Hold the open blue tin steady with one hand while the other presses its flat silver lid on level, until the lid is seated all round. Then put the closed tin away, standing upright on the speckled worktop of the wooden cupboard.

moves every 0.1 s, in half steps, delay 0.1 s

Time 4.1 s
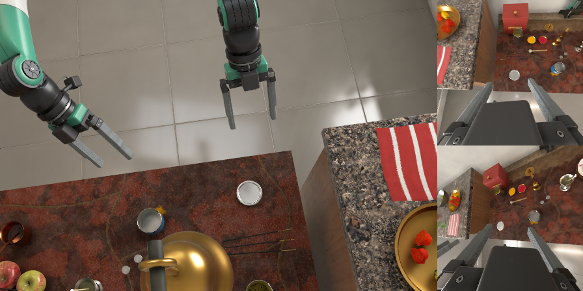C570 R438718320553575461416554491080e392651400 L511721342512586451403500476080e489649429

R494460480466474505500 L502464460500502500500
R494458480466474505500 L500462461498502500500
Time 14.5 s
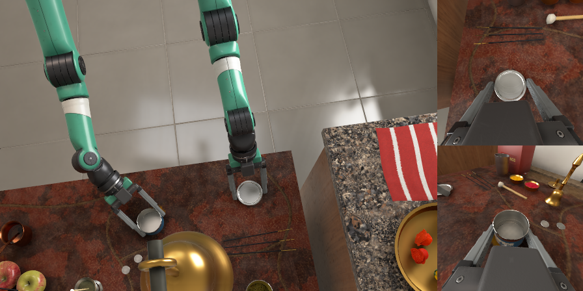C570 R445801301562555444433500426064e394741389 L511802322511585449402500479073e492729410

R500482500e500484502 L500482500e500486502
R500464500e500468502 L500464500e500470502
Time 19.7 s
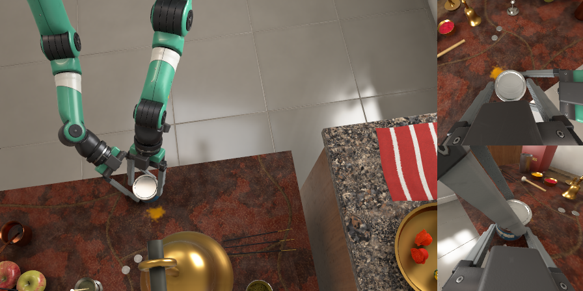C570 R438801326570554454445500417064e387745411 L439789323482585451406500535073e464718410

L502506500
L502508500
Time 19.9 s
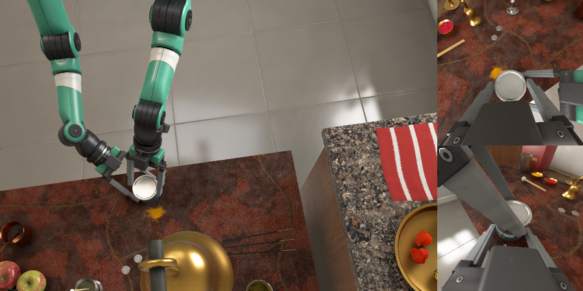C570 R438801326570554454445500417064e387745411 L439790323482585451406501535073e464717410

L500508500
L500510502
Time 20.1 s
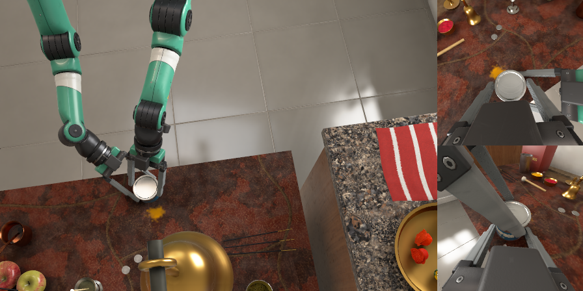C570 R438801326570554454445500417064e387745411 L439790323482585451406500535073e464717409

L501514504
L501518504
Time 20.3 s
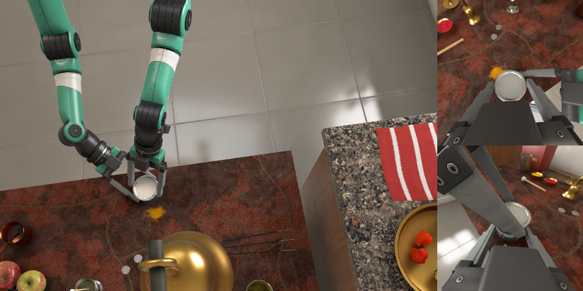C570 R438801326570554454445500417064e387745411 L439791323482585451406500535073e464716409

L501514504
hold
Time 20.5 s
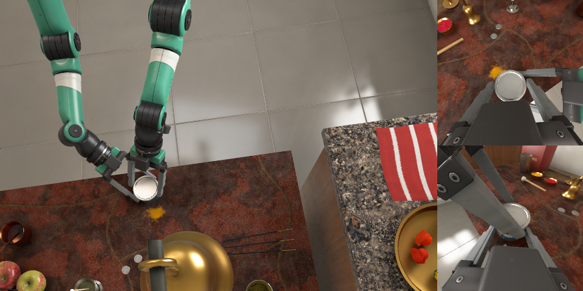C570 R438801326570554454445500417064e387745411 L439792323482585451406500535074e463715408

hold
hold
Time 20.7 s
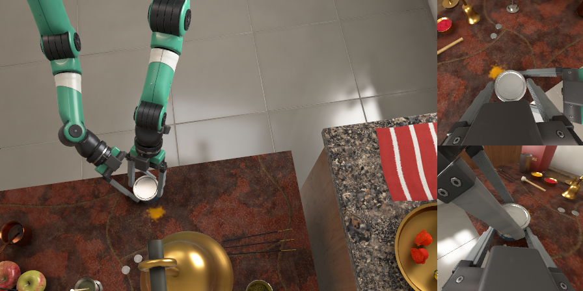C570 R438801326570554454445500417064e387745411 L439792323482585451406500535073e463715408

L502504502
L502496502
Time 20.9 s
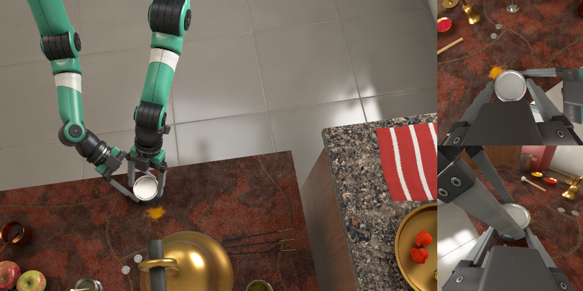C570 R438801326570554454445500417064e387745411 L439792323482585451406500535073e463715408

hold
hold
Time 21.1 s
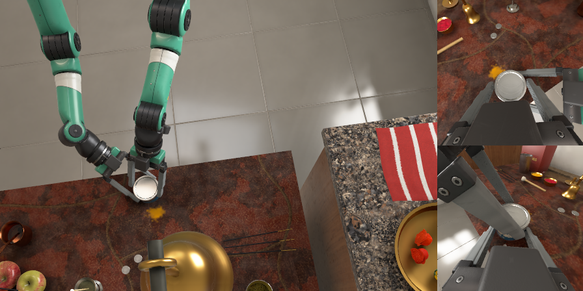C570 R439801326570554454445500417064e387746411 L439791324482585451406501535073e463716409

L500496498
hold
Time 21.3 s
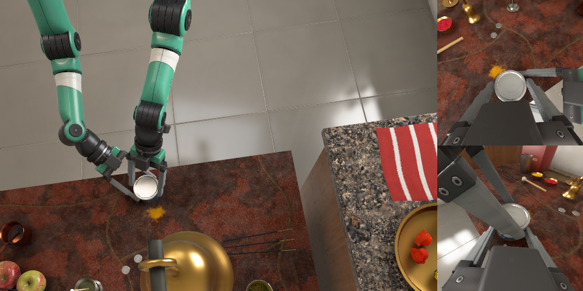C570 R439801326570554454445500417064e387746411 L439791324482585451406501535073e463716409

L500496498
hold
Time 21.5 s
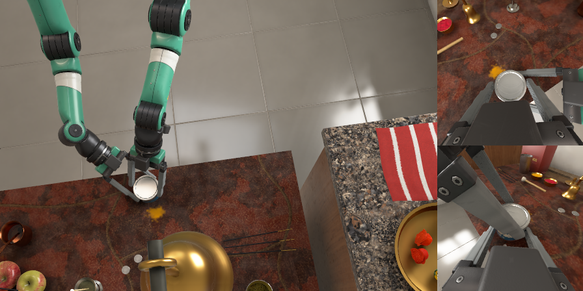C570 R439800326570554454445500417064e387746411 L439791323482585451406501535073e463716409

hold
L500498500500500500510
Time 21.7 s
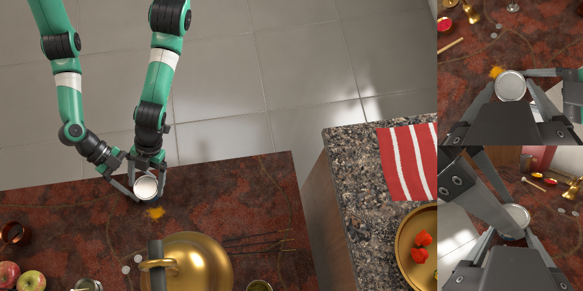C570 R439800326570554454445500417064e387746411 L439791323482585451406501535073e463716409

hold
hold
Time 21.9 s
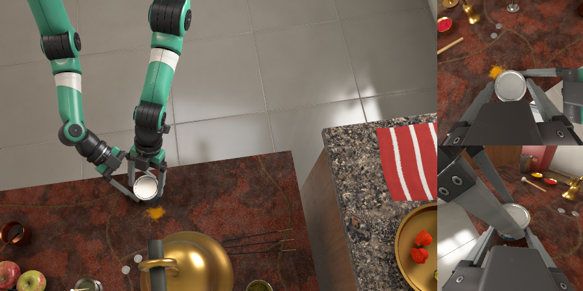C570 R438801326570554454445500417064e387746411 L439791323482585451406501535080e463716409

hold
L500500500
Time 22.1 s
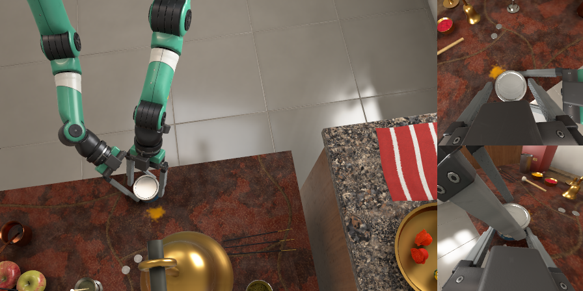C570 R438801326570554454445500417064e387745411 L439791323482585451406501535080e463716409

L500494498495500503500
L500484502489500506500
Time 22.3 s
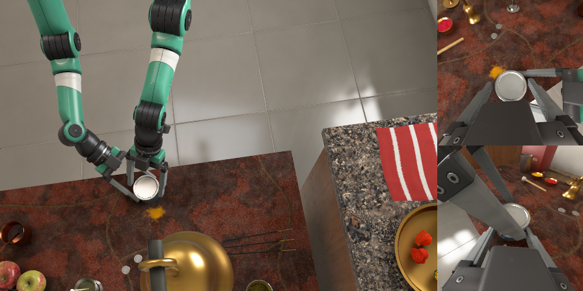C570 R438801326570554454445500417064e387745411 L439791323482585451406500535080e464717409

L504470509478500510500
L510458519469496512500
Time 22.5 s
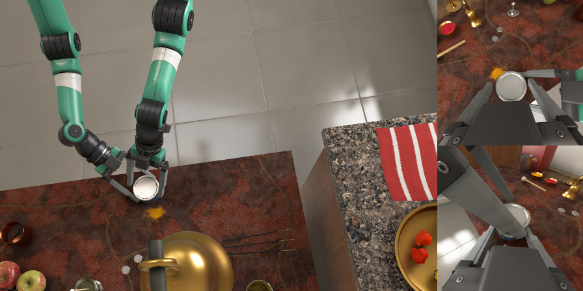C570 R438801326570554454445500417064e387745411 L439789323481583448406500535080e464720412

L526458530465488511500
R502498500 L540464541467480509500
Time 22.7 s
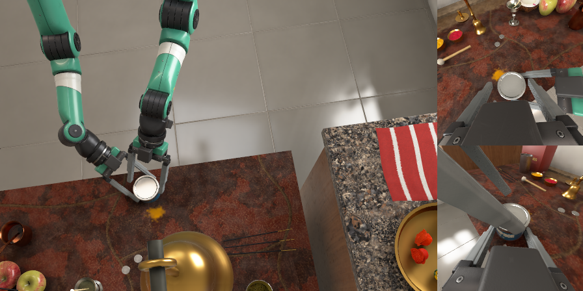C570 R438801326570554454445500417064e387745411 L441784326479575437405500532080e468734424

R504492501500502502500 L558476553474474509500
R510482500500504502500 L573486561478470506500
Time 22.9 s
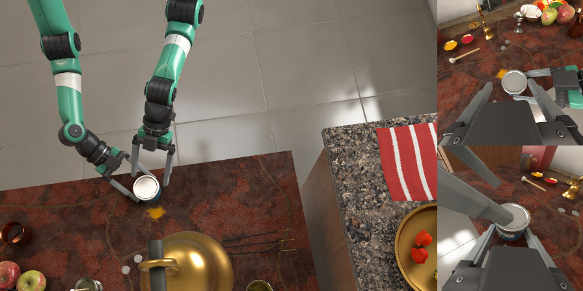C570 R439800326570554454445500417064e387746411 L446781330482568429403500525080e470741434

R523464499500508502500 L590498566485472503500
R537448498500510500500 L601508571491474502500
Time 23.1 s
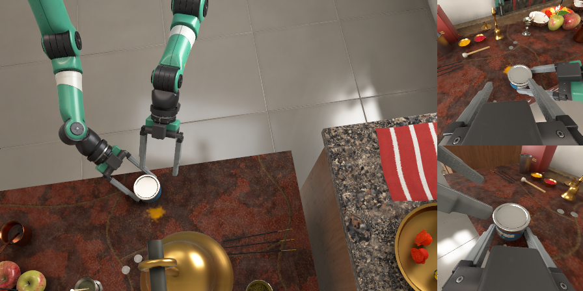C570 R440798326569555452443500418064e388746413 L453781336488564424401500516080e473746443

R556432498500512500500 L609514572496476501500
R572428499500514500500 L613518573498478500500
